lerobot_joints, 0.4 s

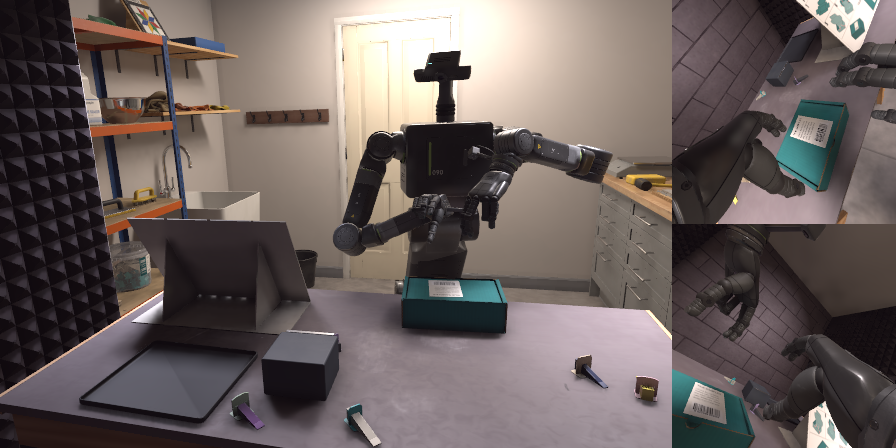R joints 22 24 -66 131 -71 -98 63, 406 -138 1099, 81 -35 -47, 43 -18 88, 83, tips 15 -2 125, 24 96 125, 6 95 125, -10 40 66, -21 39 60. L joints 82 21 -72 90 72 -69 16, 509 -33 1115, 0 0 -100, -62 78 0, 83, tips 15 2 125, 23 -96 125, 6 -95 126, -10 -40 66, -22 -39 59. Torso joints 390. Base. Camera 1608 -383 1414, -97 0 -24, 1 100 -4
{"right_j1.pos": 22.1, "right_j2.pos": 23.8, "right_j3.pos": -65.7, "right_j4.pos": 130.7, "right_j5.pos": -70.7, "right_j6.pos": -97.7, "right_j7.pos": 63.5, "right_grip.pos": 86, "right_thumb_x.pos": 15.0, "right_thumb_y.pos": -2.4, "right_thumb_z.pos": 124.5, "right_index_x.pos": 23.7, "right_index_y.pos": 96.0, "right_index_z.pos": 125.2, "right_middle_x.pos": 6.1, "right_middle_y.pos": 95.3, "right_middle_z.pos": 125.1, "right_ring_x.pos": -9.8, "right_ring_y.pos": 40.4, "right_ring_z.pos": 65.8, "right_little_x.pos": -21.1, "right_little_y.pos": 38.7, "right_little_z.pos": 59.7, "left_j1.pos": 82.3, "left_j2.pos": 20.6, "left_j3.pos": -72.0, "left_j4.pos": 89.9, "left_j5.pos": 72.3, "left_j6.pos": -69.2, "left_j7.pos": 16.2, "left_grip.pos": 86, "left_thumb_x.pos": 15.1, "left_thumb_y.pos": 2.4, "left_thumb_z.pos": 124.7, "left_index_x.pos": 23.5, "left_index_y.pos": -95.7, "left_index_z.pos": 125.3, "left_middle_x.pos": 6.3, "left_middle_y.pos": -95.5, "left_middle_z.pos": 125.8, "left_ring_x.pos": -9.8, "left_ring_y.pos": -39.9, "left_ring_z.pos": 65.9, "left_little_x.pos": -21.5, "left_little_y.pos": -39.3, "left_little_z.pos": 59.3, "t1.pos": 389.7, "forward.pos": 0.0, "left.pos": 0.0, "turn_left.pos": 0.0}

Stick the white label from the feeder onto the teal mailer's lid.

{"right_j1.pos": 22.1, "right_j2.pos": 23.7, "right_j3.pos": -65.7, "right_j4.pos": 130.8, "right_j5.pos": -70.8, "right_j6.pos": -97.8, "right_j7.pos": 63.3, "right_grip.pos": 87, "right_thumb_x.pos": 15.1, "right_thumb_y.pos": -2.7, "right_thumb_z.pos": 124.5, "right_index_x.pos": 23.6, "right_index_y.pos": 95.4, "right_index_z.pos": 125.1, "right_middle_x.pos": 6.0, "right_middle_y.pos": 95.6, "right_middle_z.pos": 125.1, "right_ring_x.pos": -9.9, "right_ring_y.pos": 40.5, "right_ring_z.pos": 65.5, "right_little_x.pos": -20.8, "right_little_y.pos": 38.6, "right_little_z.pos": 59.8, "left_j1.pos": 83.4, "left_j2.pos": 23.3, "left_j3.pos": -70.5, "left_j4.pos": 91.3, "left_j5.pos": 74.8, "left_j6.pos": -71.1, "left_j7.pos": 14.7, "left_grip.pos": 87, "left_thumb_x.pos": 15.2, "left_thumb_y.pos": 2.5, "left_thumb_z.pos": 124.7, "left_index_x.pos": 23.4, "left_index_y.pos": -96.2, "left_index_z.pos": 125.9, "left_middle_x.pos": 6.2, "left_middle_y.pos": -95.0, "left_middle_z.pos": 125.8, "left_ring_x.pos": -9.8, "left_ring_y.pos": -39.9, "left_ring_z.pos": 65.9, "left_little_x.pos": -21.4, "left_little_y.pos": -39.3, "left_little_z.pos": 59.4, "t1.pos": 389.6, "forward.pos": 0.0, "left.pos": -0.1, "turn_left.pos": 0.0}
